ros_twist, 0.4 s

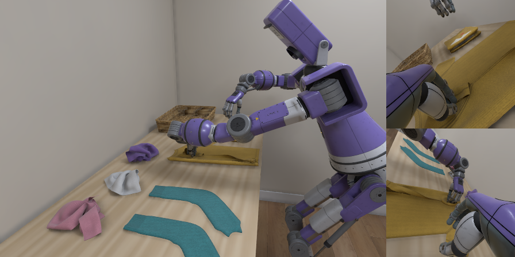R 441 -216 962, 5 7 -100, 57 82 9, 37, tips 15 21 125, 21 72 126, 4 73 126, -13 73 121. L 611 22 818, -2 -20 -98, 8 98 -20, 0, tips 15 -41 123, 21 -54 125, 4 -55 124, -12 -57 122. Base. Camera 269 1154 1333, 27 -91 -30, -96 -28 -3

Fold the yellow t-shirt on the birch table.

right_twist: {linear: {x: 0.000, y: 0.000, z: 0.000}, angular: {x: 0.00, y: 0.00, z: 0.00}}
right_gripper: {position: 0.037}
right_thumb: {thumb_x: 0.000, thumb_y: 0.000, thumb_z: 0.000}
right_index: {index_x: 0.000, index_y: 0.000, index_z: 0.000}
right_middle: {middle_x: 0.000, middle_y: 0.000, middle_z: 0.000}
right_ring: {ring_x: 0.000, ring_y: 0.000, ring_z: 0.000}
left_twist: {linear: {x: 0.000, y: -0.011, z: 0.000}, angular: {x: 0.07, y: -0.02, z: 0.00}}
left_gripper: {position: 0.024}
left_thumb: {thumb_x: 0.000, thumb_y: 0.036, thumb_z: 0.003}
left_index: {index_x: 0.000, index_y: -0.032, index_z: 0.001}
left_middle: {middle_x: 0.000, middle_y: -0.027, middle_z: 0.000}
left_ring: {ring_x: 0.000, ring_y: -0.021, ring_z: 0.000}
cmd_vel: {linear: {x: 0.000, y: 0.000}, angular: {z: 0.000}}
